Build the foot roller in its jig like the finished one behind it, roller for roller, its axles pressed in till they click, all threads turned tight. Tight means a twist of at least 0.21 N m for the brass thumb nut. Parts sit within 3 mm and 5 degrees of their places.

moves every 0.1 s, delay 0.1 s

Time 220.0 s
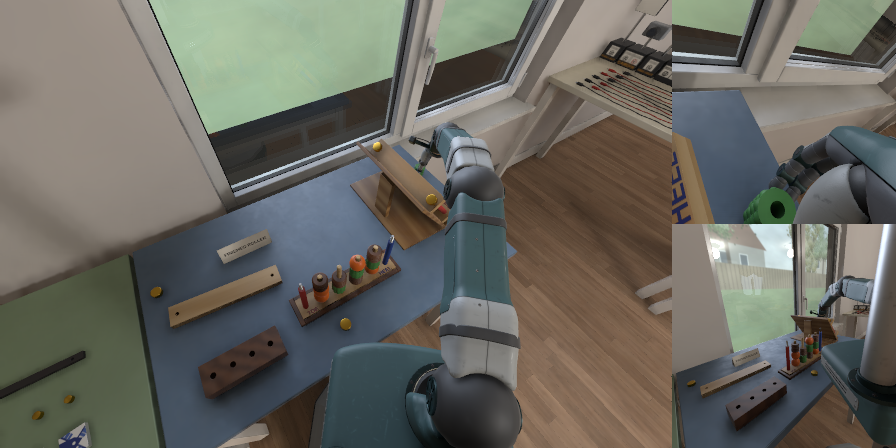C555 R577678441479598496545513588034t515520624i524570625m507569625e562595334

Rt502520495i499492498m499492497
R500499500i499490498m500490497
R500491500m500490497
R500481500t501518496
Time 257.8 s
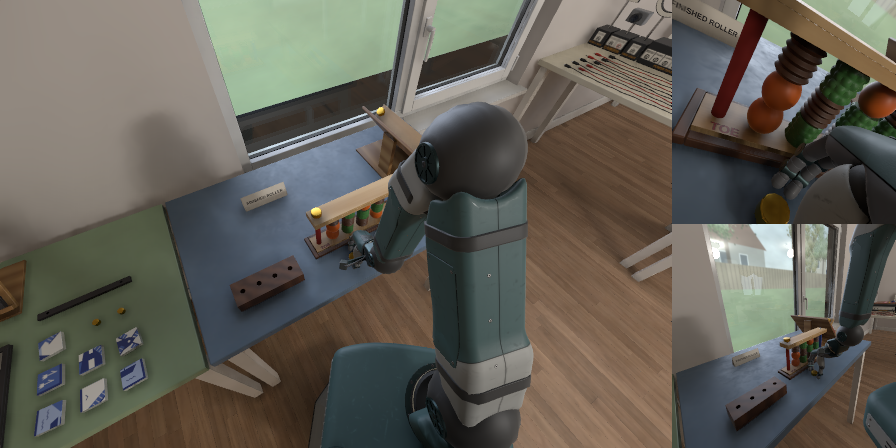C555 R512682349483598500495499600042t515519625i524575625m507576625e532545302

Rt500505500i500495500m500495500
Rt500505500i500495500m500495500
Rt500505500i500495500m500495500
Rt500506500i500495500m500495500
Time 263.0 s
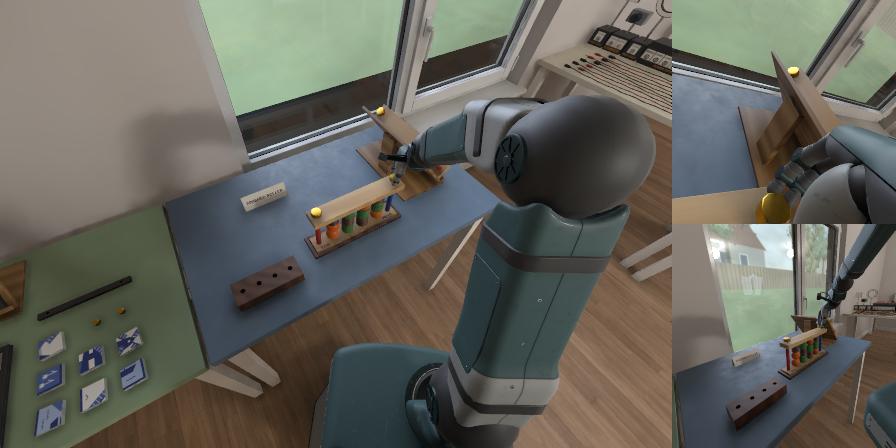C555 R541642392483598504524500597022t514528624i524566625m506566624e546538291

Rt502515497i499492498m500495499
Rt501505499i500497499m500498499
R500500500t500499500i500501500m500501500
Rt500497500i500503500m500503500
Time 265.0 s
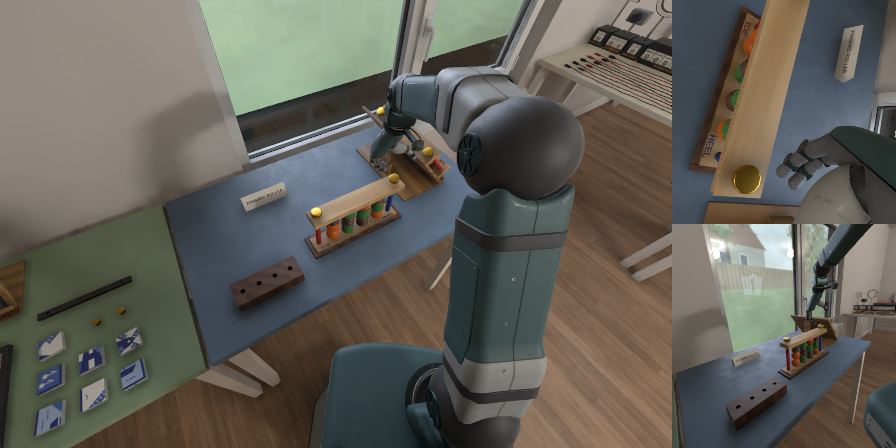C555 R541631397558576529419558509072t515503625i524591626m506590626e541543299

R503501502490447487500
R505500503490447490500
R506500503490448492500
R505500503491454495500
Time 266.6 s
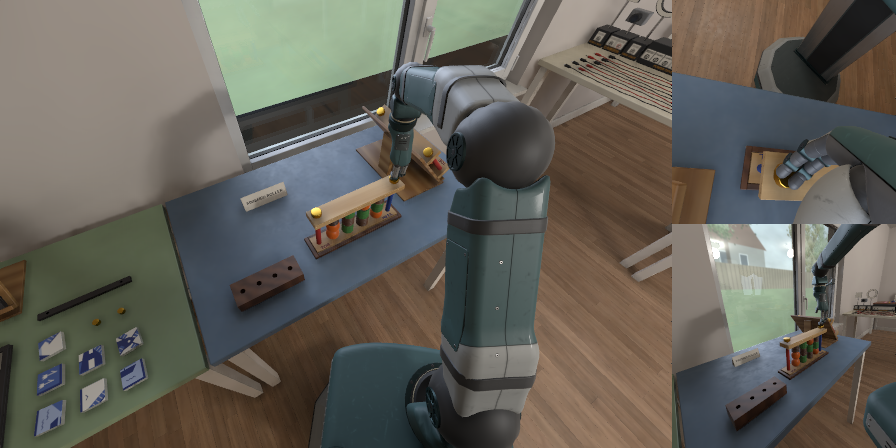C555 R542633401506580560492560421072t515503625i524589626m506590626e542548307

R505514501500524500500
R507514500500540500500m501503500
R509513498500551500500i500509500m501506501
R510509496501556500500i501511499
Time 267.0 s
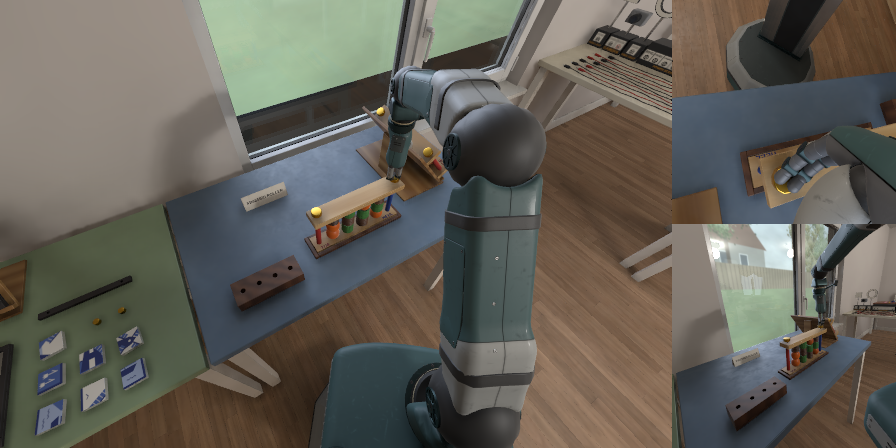C555 R545635400530580552460560430066t515503625i523582626m506585624e542550310

R510509494501558500500i501513499m501508501
R508509492501559500500i501514499m501508501
R506510491500559500500i501515499m501509501
R504510490500559500500i501516499
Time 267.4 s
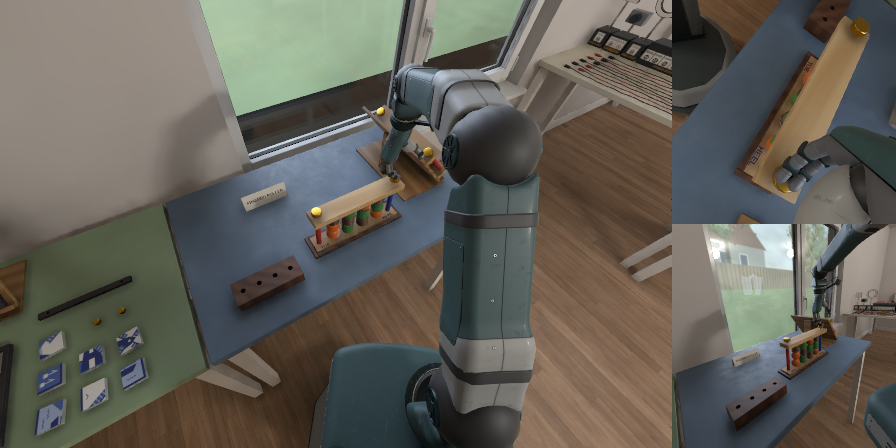C555 R548634395559580513422560483067t515503625i523584625m506587624e543552312

R502510489500559500500i501516499m501509502
R499510489500558500500i501517498m501509502
R496511490499559500500i501518498m501509502
R494511492498559501500i501518497m501509501
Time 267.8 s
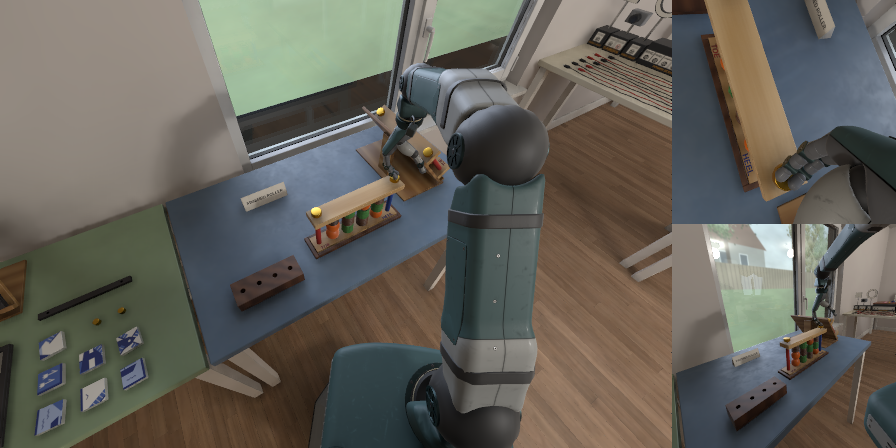C555 R547634389549581466435559548069t515503625i523586626m506589625e544551311

R493511493498558501500i501519497
R492511495498558501500i501520497
R491511497498558501500i501520497m501510501
R490511500497558501500i501521496m500510501
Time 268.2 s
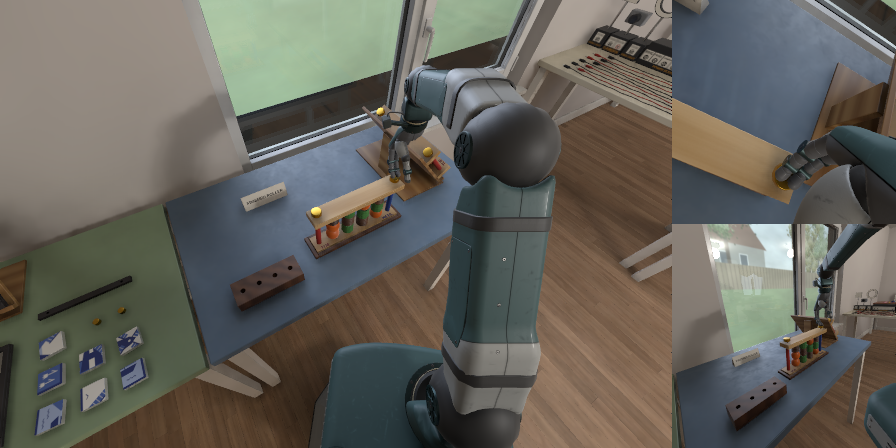C555 R542634386507582442491558581070t515503625i524587626m507589625e545549309

R490511502497557501500
R491512504497557501500i501521496
R492512505497557501500i501522496
R493512507496557501500m500511501
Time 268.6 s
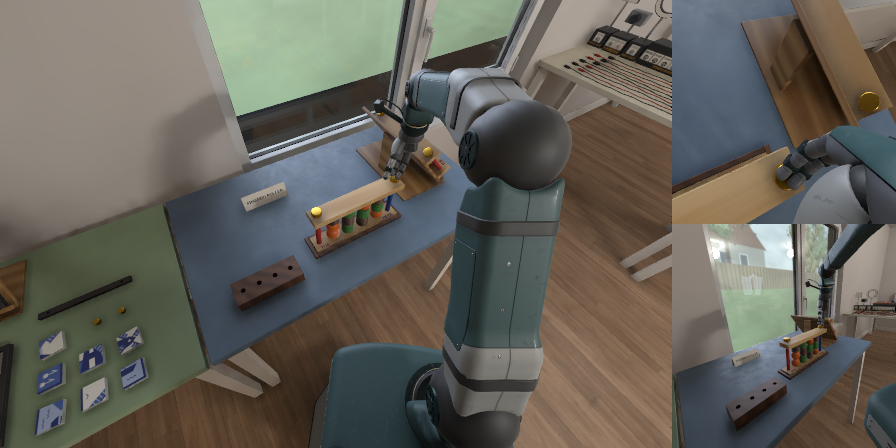C555 R536634388461581457552558562070t515503625i524588625m507589625e545547307

R495512509496556501500i501522496
R497512510497556501500i501523496
R498512510497556501500
R501512510497556501500i502523495
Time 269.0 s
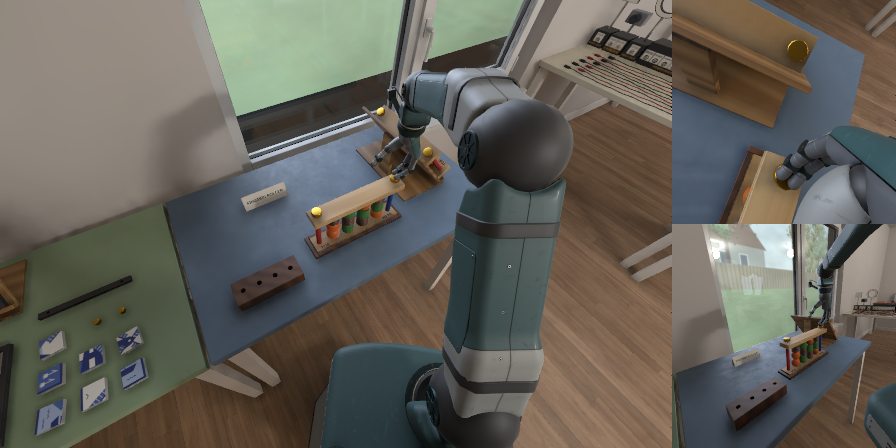C555 R534634394440580498580560506071t515503625i523588626m506590625e545546306

R503513510498556501500i502523495
R505513509498556500500
R507513508498556500500i502524495
R508513506499556500500i502524494m500510500
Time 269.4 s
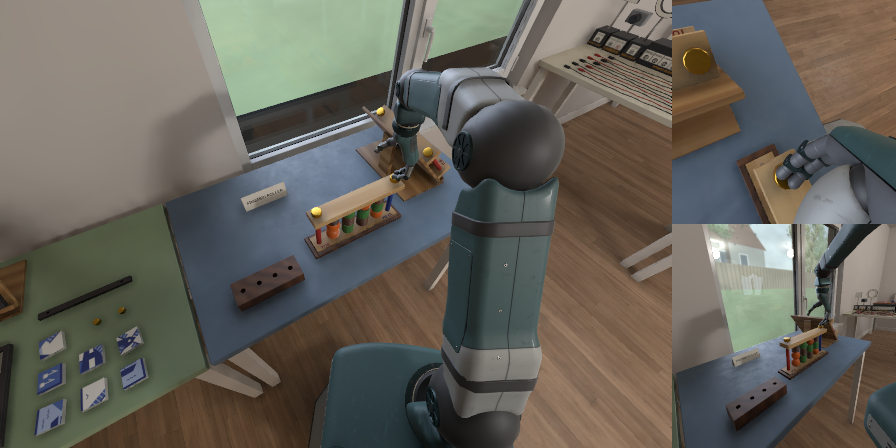C555 R536634399456580541559560446071t515503625i524589626m507590625e543547306

R509512504500553500500
R506507501500534500500i502525494
R502501498499511500500
R497496496500480500500
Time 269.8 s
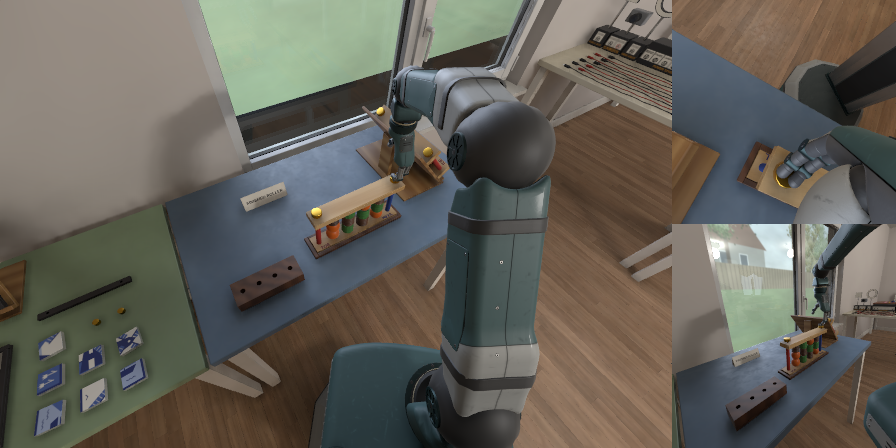C555 R540633401486580558518560422075t515503625i524592625m507593625e543548307

R493495495500456500500i501519495
R492497494501445500500i501512496m499500500
R493500493501443500500i500503499m500493500
R495500491501443500500i499490503m500491500
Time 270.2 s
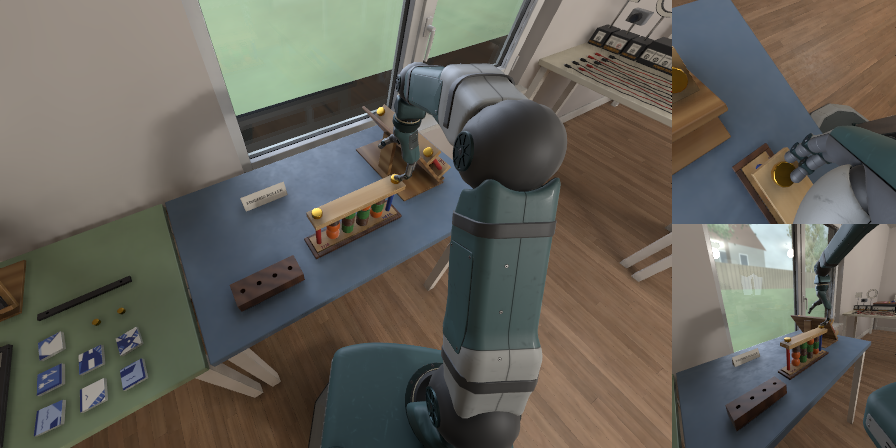C555 R536631398455580539560560447087t515503625i525612620m506599626e543547305

R496500490500443500500i499482505
R498500490500443500500i499483504
R500500490500443500500i499489502
R503500491500442500500m500499500
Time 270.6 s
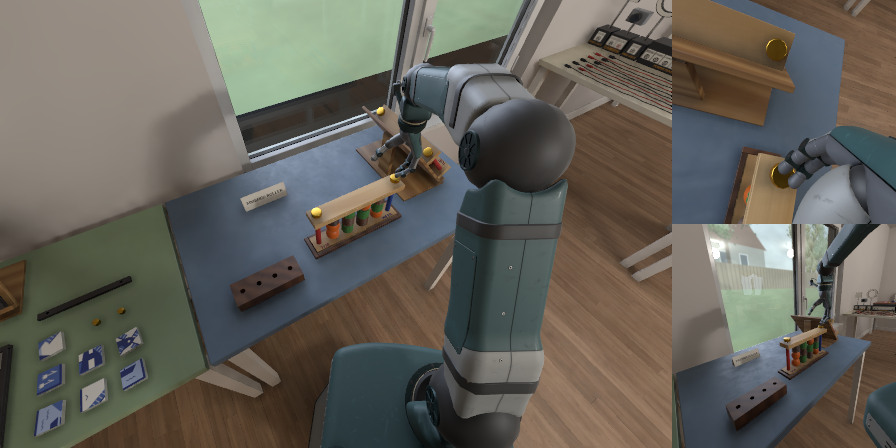C555 R534631392440580493579560508074t515503625i524594625m506591626e544546304

R505500491500442500500i500498500
R506501492500442500500
R507500493500443500500i500499500
R509500495500442500500
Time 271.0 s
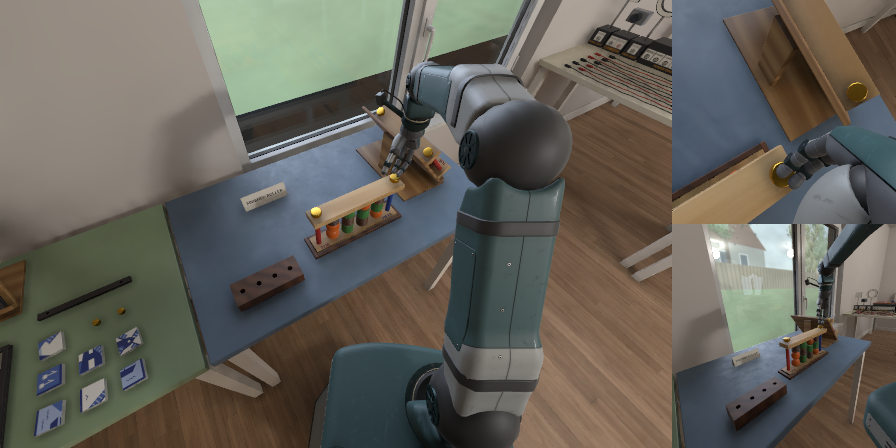C555 R537631387465580451546560565072t515503625i524591625m506590626e545547306

R510501497500442500500
R511501500500441500500
R511500501500441500500
R510500504500440500500
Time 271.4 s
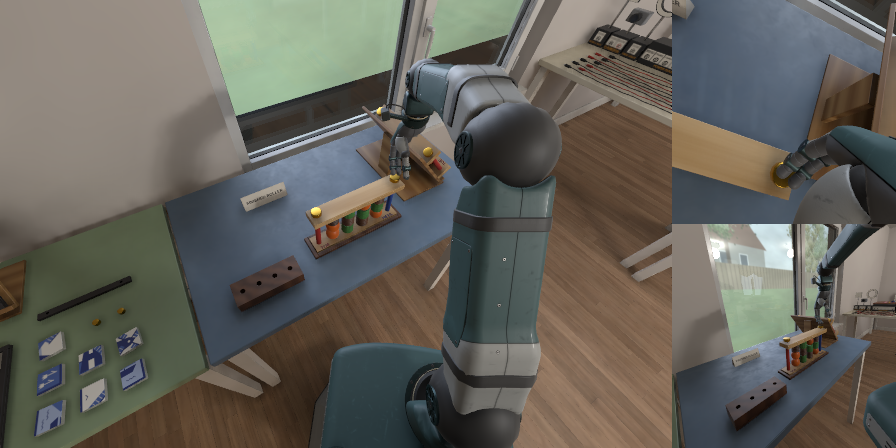C555 R543631386514580441482560578072t515503625i524590625m506590626e545549309

R509500505500440500500
R507500508500440500500
R505501509500440500500
R503502510500440500500
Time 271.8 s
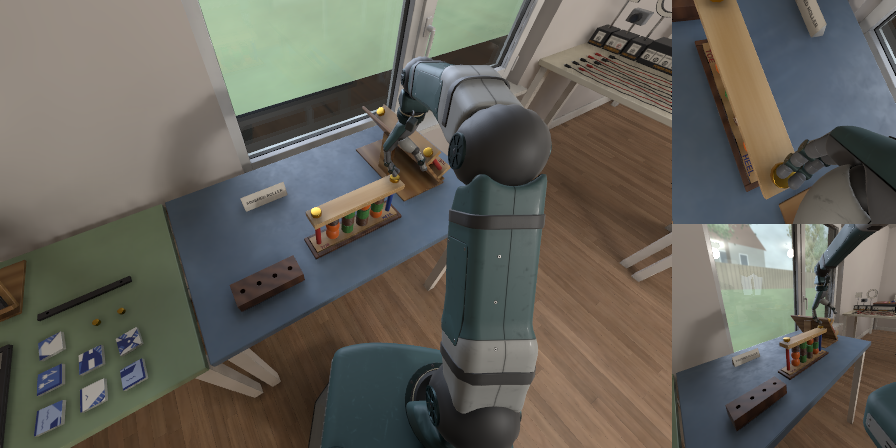C555 R548631390554580473429560536072t515503625i524590625m506590626e544551310

R501502510500440500500
R499501510500441500500
R497501510500440500500
R495502509500441500500
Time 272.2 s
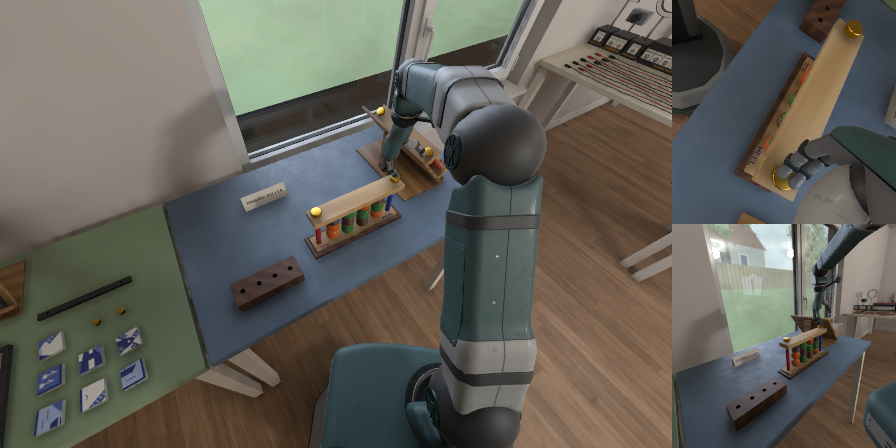C555 R548632396555580524426560469072t515503625i524590625m506590626e543551310

R493502508500440500500
R492501505500441500500
R491501503500445500500
R494501502500465500500
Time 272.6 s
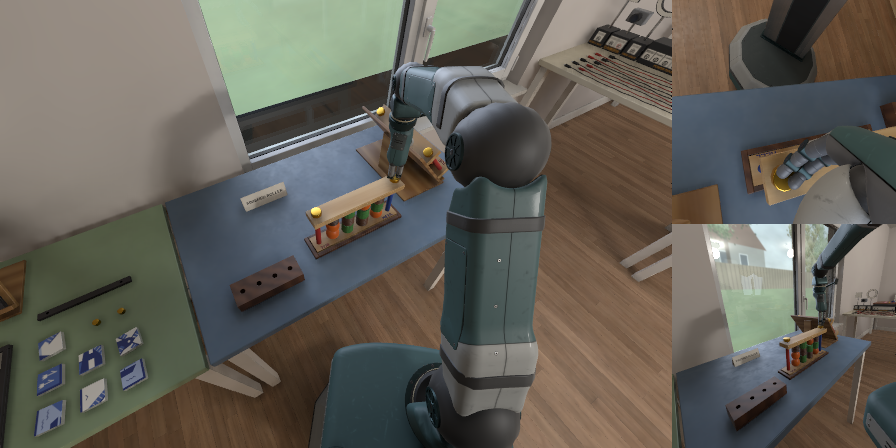C555 R544633400518580557476560424072t515503625i524590625m506590626e542549308

hold
R500500501500498500500
R500500500
hold
R500501500500502500500
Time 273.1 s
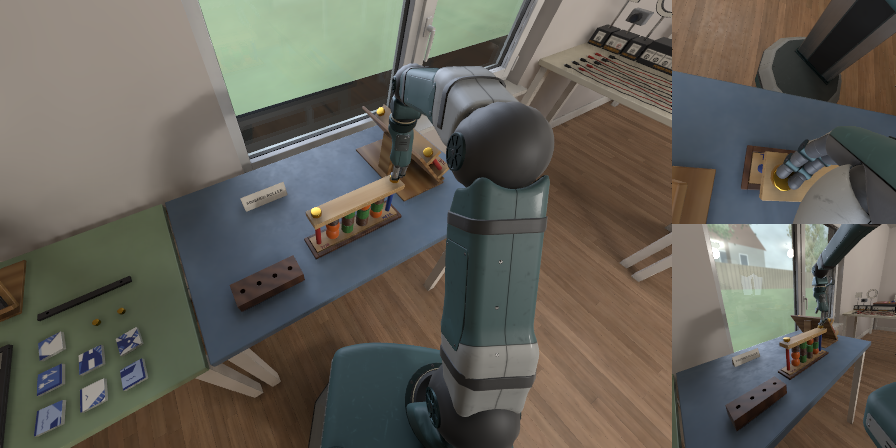C555 R542633401506580560493560421072t515503625i524590625m506590626e542549307

R502508500500512500500
R505514501500525500500
R508513499500539500500
R510512499500551500500i501504500
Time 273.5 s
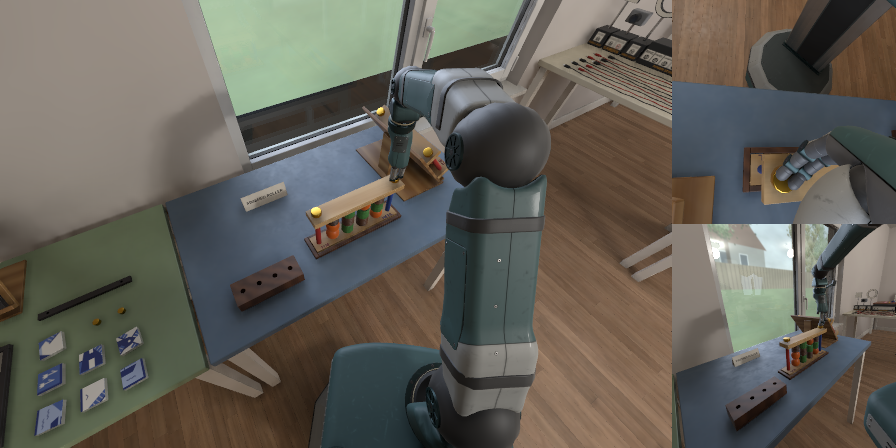C555 R543634401516580558479560423069t515503625i523586625m506589625e542549309

R510511497501557500500i501507500m500504501
R510510496501558500500i502509500
R509510493501559500500i502510500m500506501
R508511492501558500500i502510499
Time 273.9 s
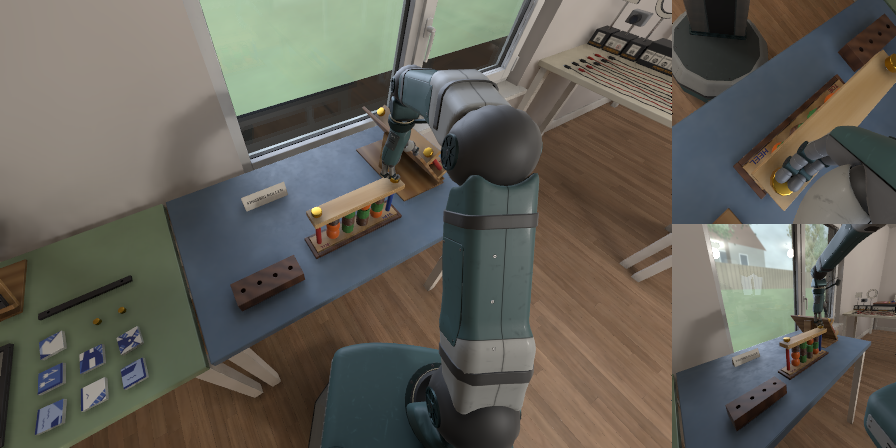C555 R547634397552580530431560459068t515503625i523585625m506587625e543552312

R506511490501559500500i502511499m501506501
R504511490500559500500i502512499m501506501
R502511489499559500500i502513500
R499511489499558500500i502513499m500506502
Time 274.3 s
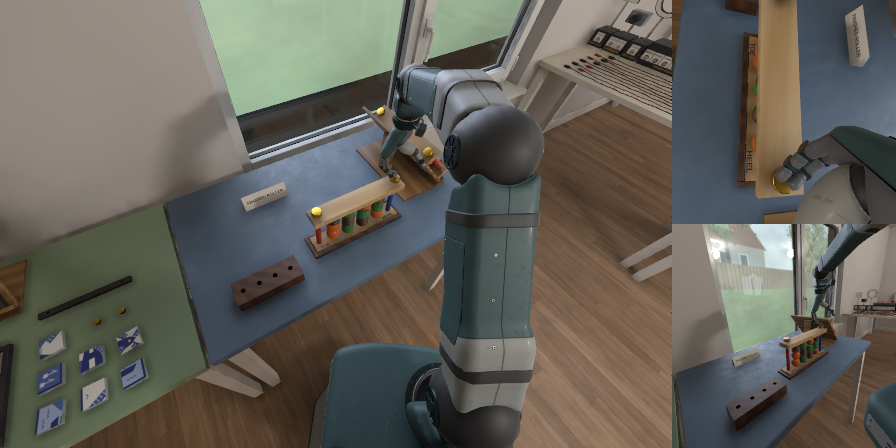C555 R548634392557580482424560526069t515503625i523586625m507589624e544552312

R496512490499558501500i502513499m500506502
R494512491498558501500i502514499
R493512493497558501500i502515498
R492512495496558501500m499506501
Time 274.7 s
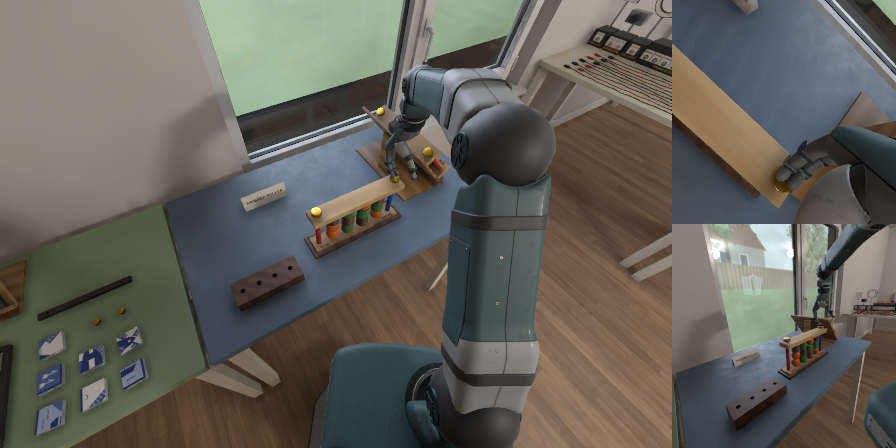C555 R544634387524582448468558575070t515503625i524587626m507590625e545550310

R491512497496557501500i502515498
R490512499496557501500i502516498
R491512501496557501500i502516497
R491512503496556501500i502517497
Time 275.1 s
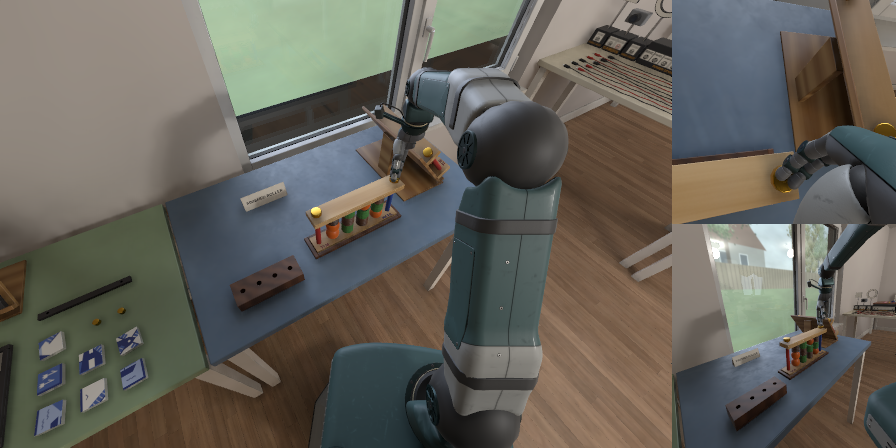C555 R538634387476582448532557576071t515503625i523588626m507590625e545548307

R492512505496556501500m499506501
R493512507496556501500i503517497
R495512508496556501500i503517497
R496512509496556501500i503517497
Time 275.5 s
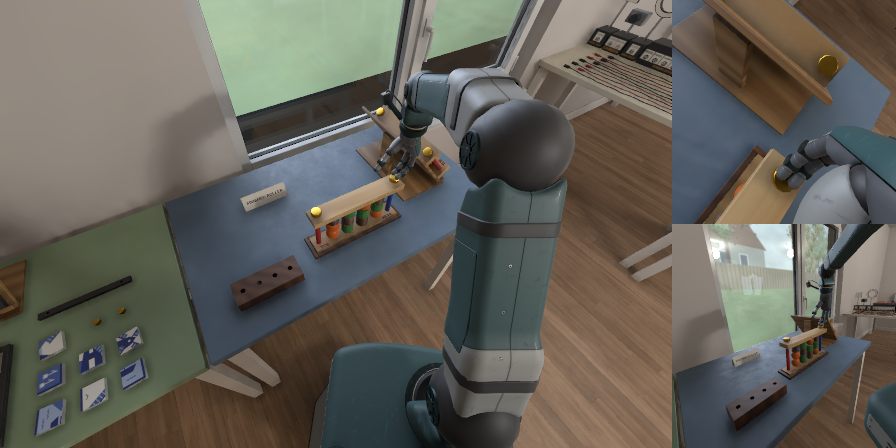C555 R534634392444580481575559530071t515503625i523589625m507590625e545546306

R499513509497555501500i503518497
R501513510498556500500
R503513509498556500500m498506501
R505513508498556500500
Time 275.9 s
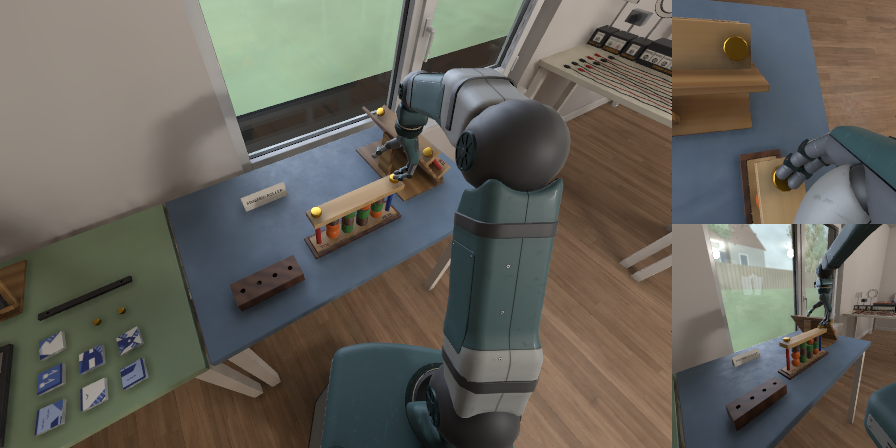C555 R535634397446579527572561466071t515503625i524589625m507590625e544547306

R506513507499556500500
R507512506500553500500i503519497
R505506503500534500500
R501500500500510500500
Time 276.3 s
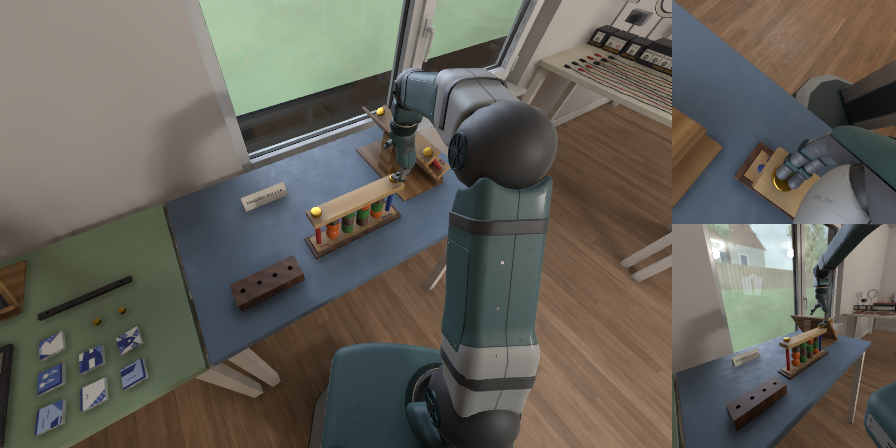C555 R538634401475580555533560427071t515503625i524589625m507590625e543548308

R497496497500480500500i503518497
R493494495501456500500
R492496494501445500500i501510498m501498500
R493499493501443500500i500503499m501495499
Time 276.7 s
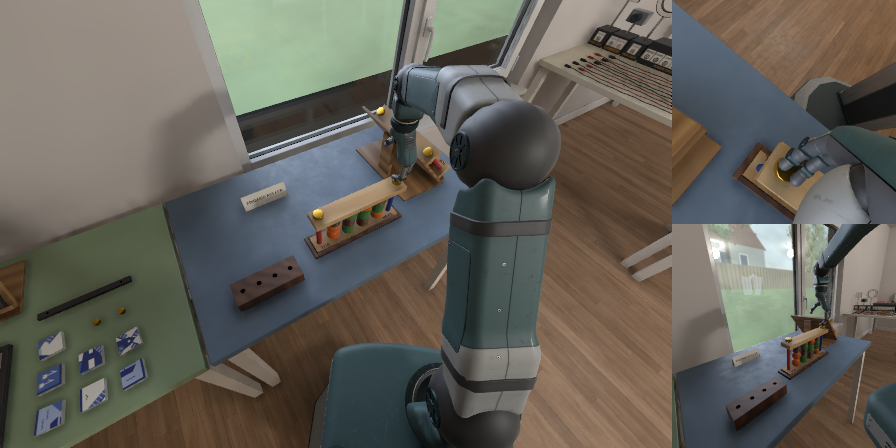C555 R537632400469580551541560431081t515503625i526603624m505596626e543547306

R495499491500443500500i498488502m501495499
R497500490500443500500i497485503
R499500491500443500500i498487502
R500500490500443500500i499493501
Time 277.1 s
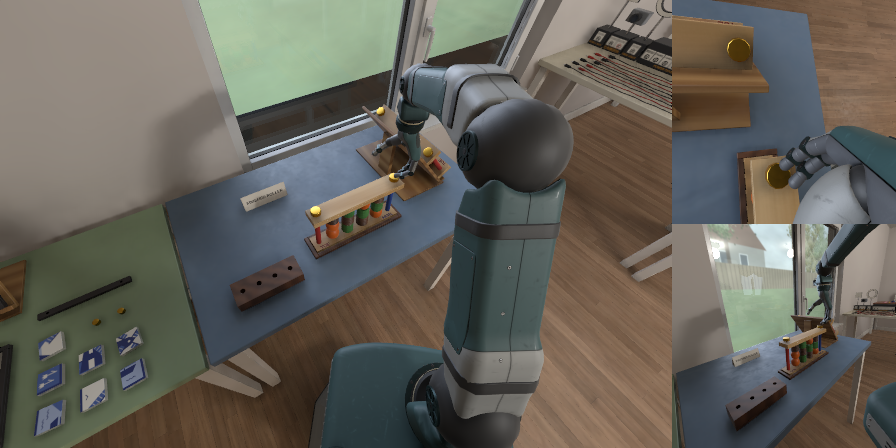C555 R534631395441580512578560484076t515503625i525597625m506591625e544546304

R502500490500443500500
R504501491500442500500
R507501492500443500500
R508500493500442500500
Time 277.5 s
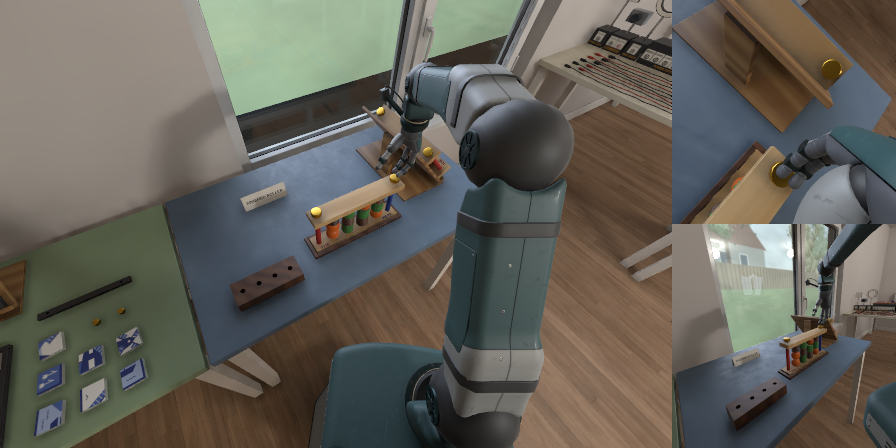C555 R535631389451580464564560547072t515503625i524590626m506591625e545547306

R509500495500442500500
R510501497500442500500
R511500500500441500500
R511500501500440500500
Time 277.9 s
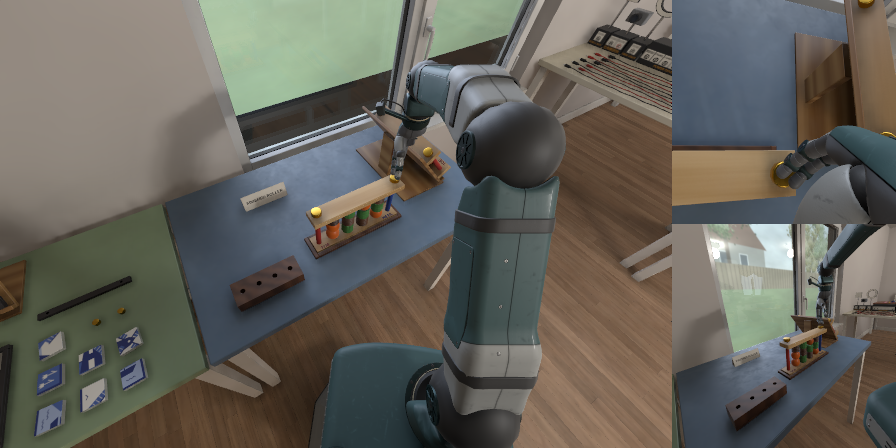C555 R541632386494580440508560579072t515503625i524590626m506591625e545549308

R509500504500441500500
R508501506500441500500
R507500508500441500500
R506501508500440500500
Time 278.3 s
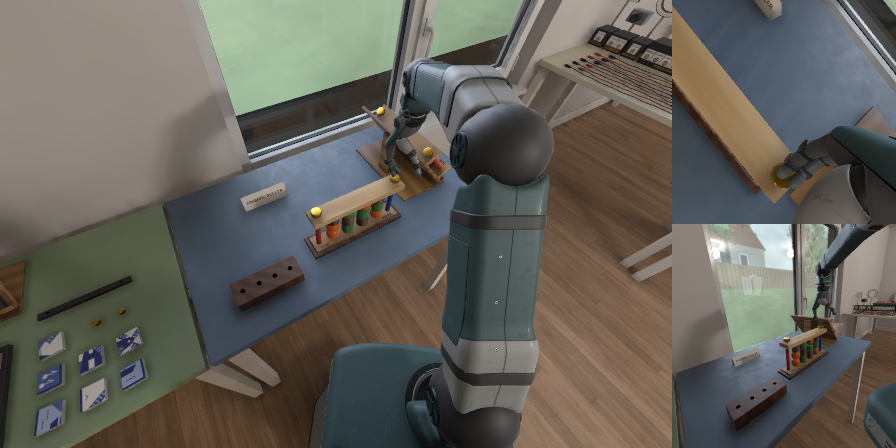C555 R546632388542580457444560557072t515503625i524590626m506591625e545551310

R504501509500440500500
R501502510500439500500
R499502511500440500500
R497502510500440500500
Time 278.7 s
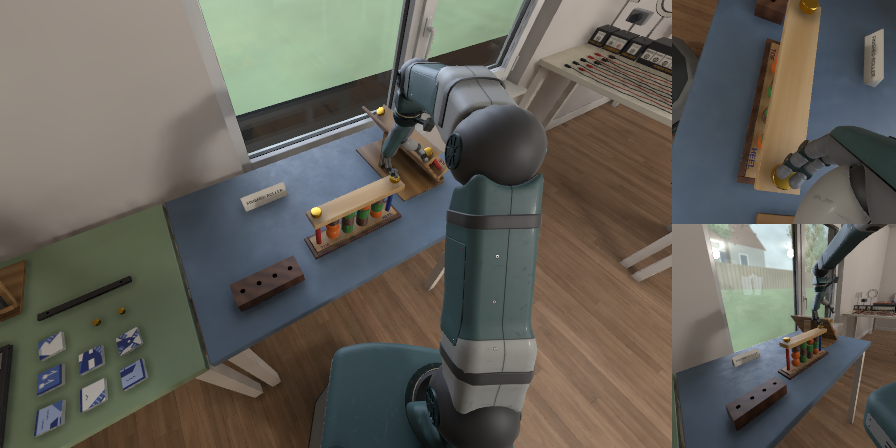C555 R549632394560580505420560494072t515503625i524590626m506591625e543551310

R495501509500440500500
R493501508500441500500
R491502505500441500500
R491502504500445500500
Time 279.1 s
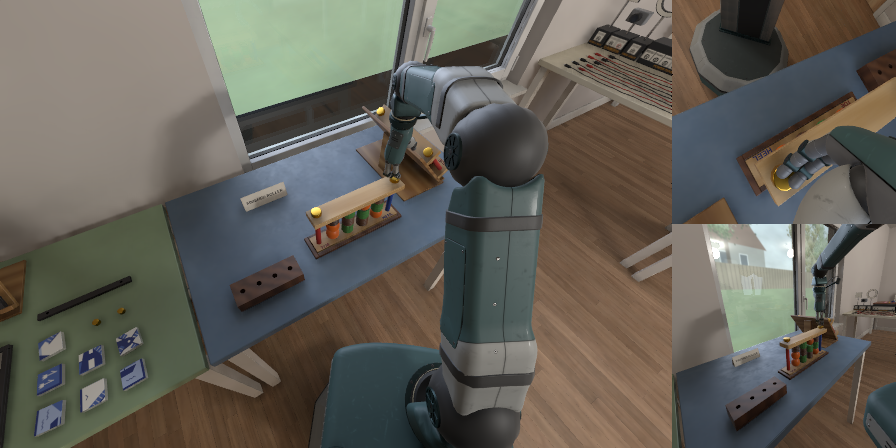C555 R546633399535580549453560435072t515503625i524590626m506591625e543550309

R494501502500465500500
hold
R500500500500498500500
hold
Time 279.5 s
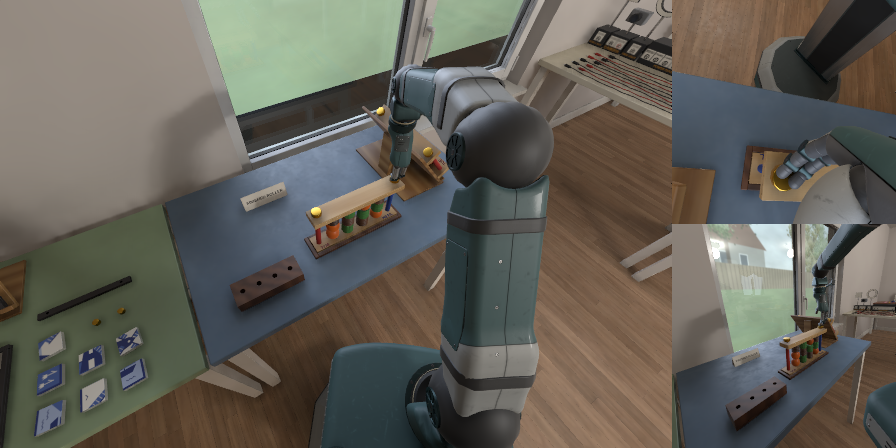C555 R542633401506580560492560421072t515503625i524590626m506591625e542549308

hold
R502508501500512500500
R505514501500525500500
R507513499500540500500
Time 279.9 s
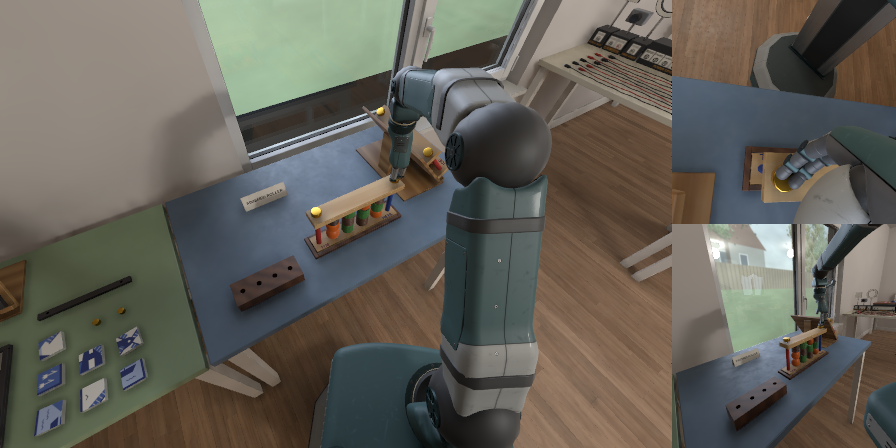C555 R543634401512580559483560422071t515503625i523587626m506590625e542549309

R510512499500551500500i501505500
R510510497501557500500i501507500
R510510496501558500500i501509500m501504502
R509510494501558500500i502510499
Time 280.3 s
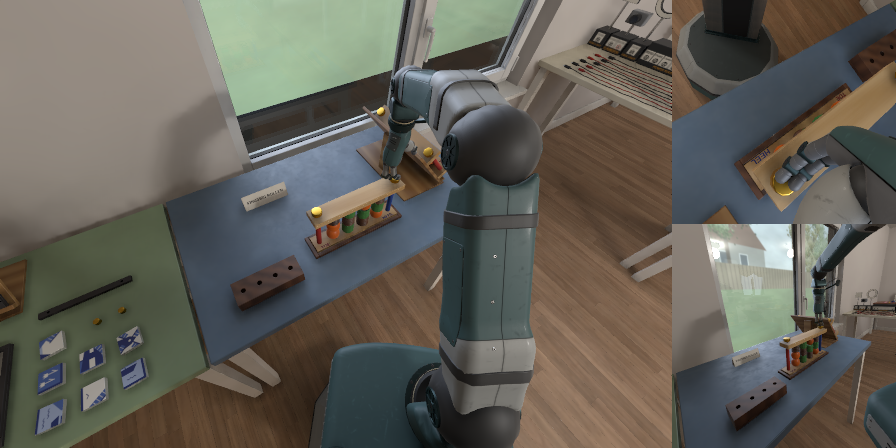C555 R547635398549580535436560452068t515503625i523584626m506588624e543551311

R508511492501559500500i502511499m501505502
R506511490501559500500i502512499
R504511489500559500500i502512499
R501511489499558500500i502513499m501506502
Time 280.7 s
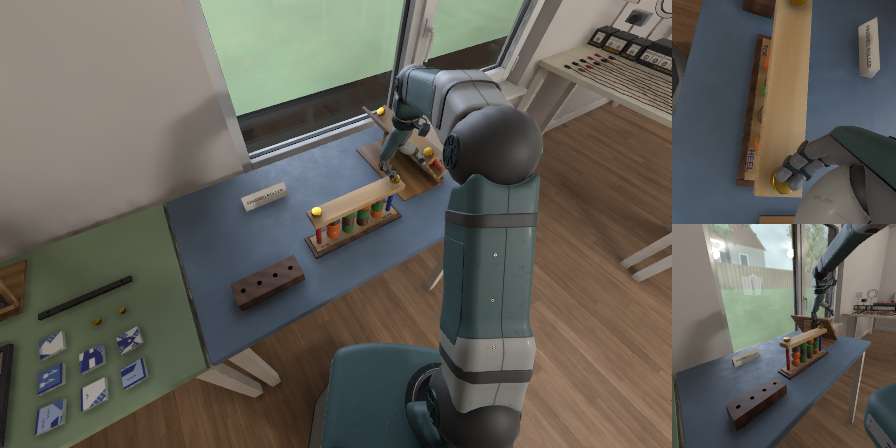C555 R548635392559580488422560517069t515503625i523586625m506589625e544552312

R499511489499558500500i502513499
R497511490498558501500i501514499
R494512491498559501500i501514498
R492512493497558501500i501515498m500505501
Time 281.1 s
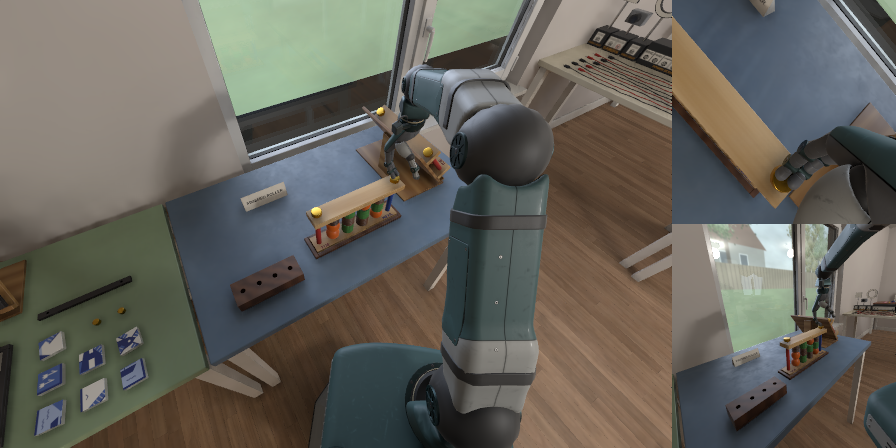C555 R545635388530581450460558571070t515503625i524587626m507590625e545551311

R492512495497558501500
R491512497496557501500i501515498m500506501
R490512499496557501500i501516498
R490512501496557501500i501516498
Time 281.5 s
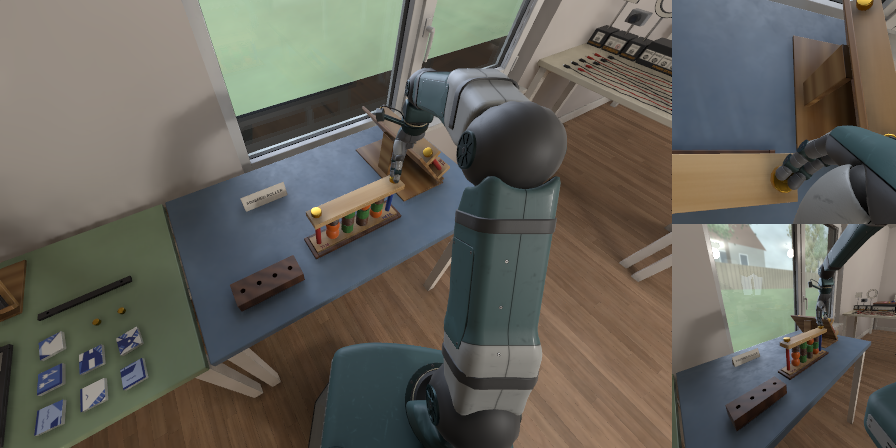C555 R539635387482582446524557578070t515503625i524588625m507590625e545548308

R491512503496557501500i501517498
R492512505496556501500
R493512507496555501500i502517497m500506501
R495513508496556501500m500506501
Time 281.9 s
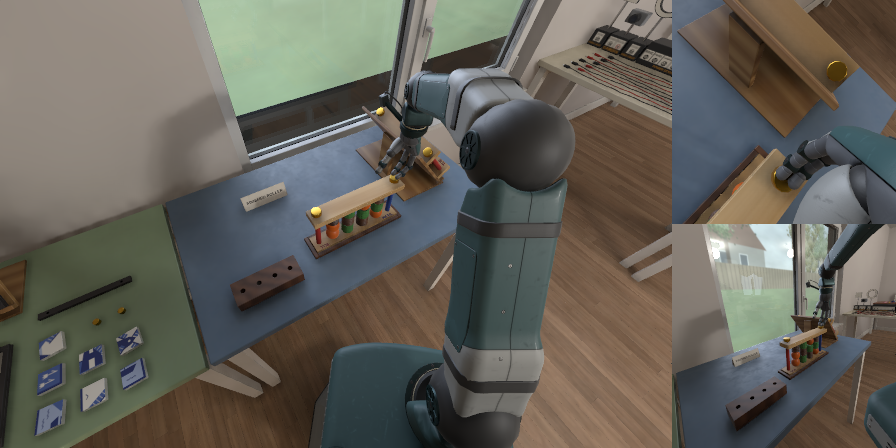C555 R535634390449581471568559544071t515503625i524588626m506590625e545547306

R496513509496556501500i502517497
R498513510497556501500i502518497
R500513510497556501500
R502513509498556500500
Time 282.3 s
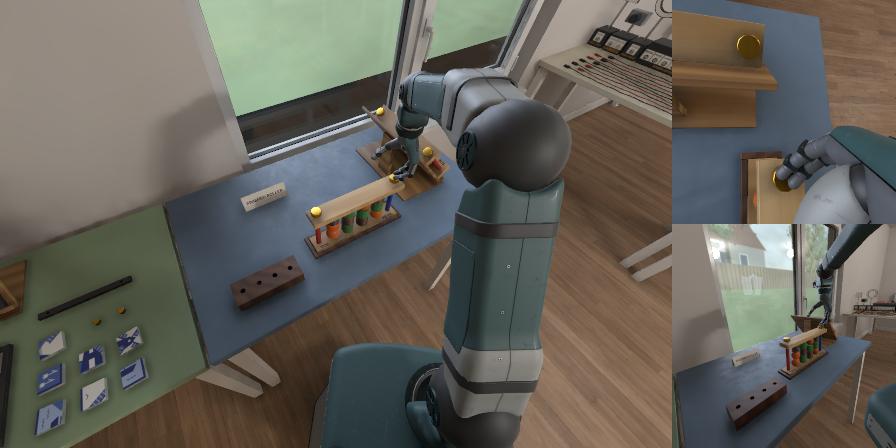C555 R534634397443579522575561474071t515503625i524589625m507590625e544546306

R504513509498556500500i501519497m499506501
R506513507499557500500i501519496
R507512506500553500500
R505507503500534500500
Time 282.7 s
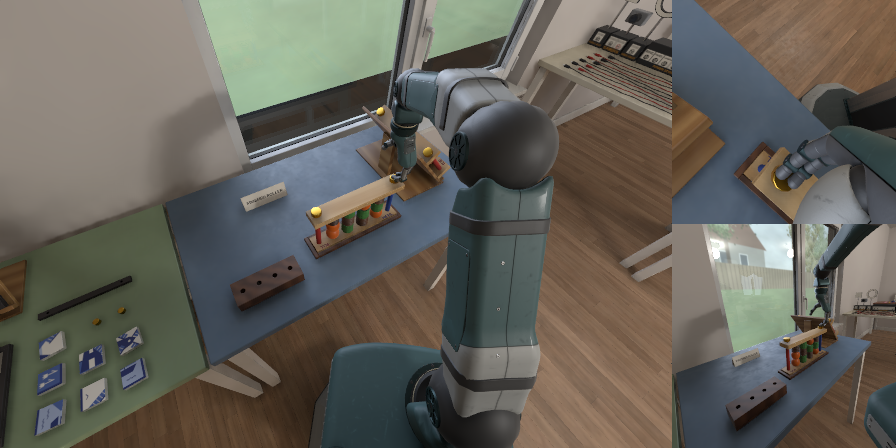C555 R538634401475580555533560427071t515503625i524589625m507590625e543548307

R501500500500510500500i501520496
R496496497500480500500
R492493495501456500500i501515497
R492495494501445500500i500509498m500498499
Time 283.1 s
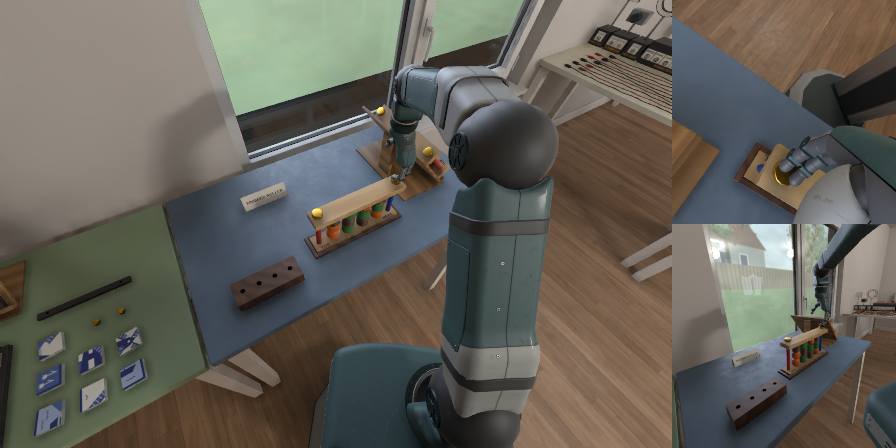C555 R538632400475580554534559427080t515503625i525601623m506596626e543548307

R493498493501443500500i500497501m500495499
R495500491500443500500i499486503
R496500491500443500500i499485503m500497500
R499500491500442500500i499489502
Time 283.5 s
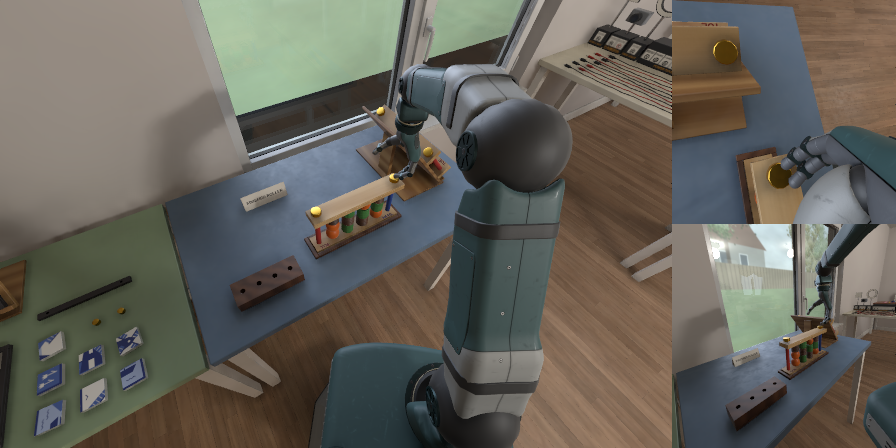C555 R534632395443580518576560476077t515503625i524598624m506592625e544546305

R501501490500443500500
R503501490500443500500
R504500491500443500500i500499500
R506500492500443500500
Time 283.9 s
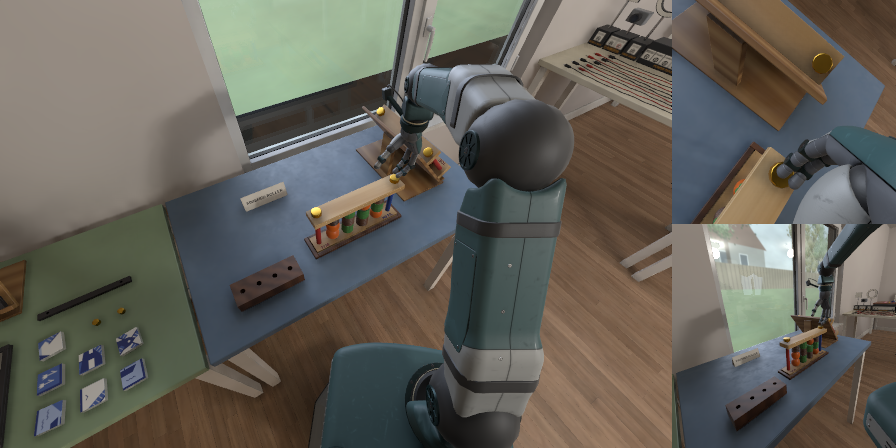C555 R535632390445580475573560533073t515503625i524591625m506591625e545547305

R508500493500442500500
R509500495500442500500
R510501497500442500500
R510500500500442500500
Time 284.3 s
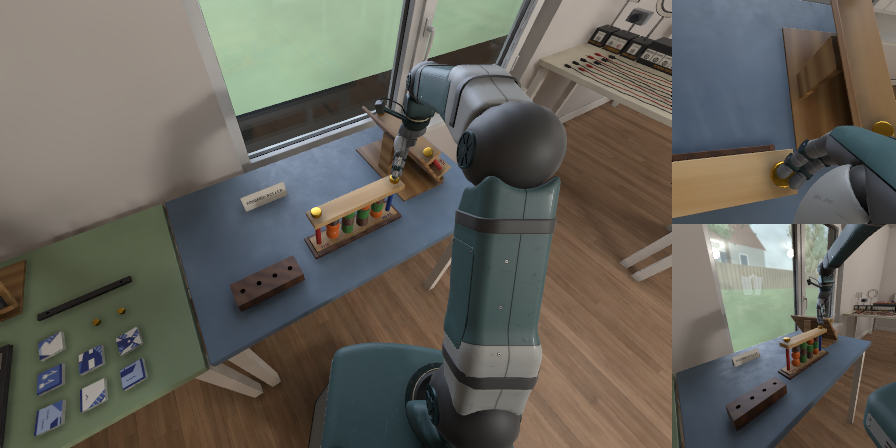C555 R540632386488580441516560578072t515503625i524590625m506591625e545548307

R510500501500440500500
R510500503500440500500
R509501505500441500500
R507501508500440500500
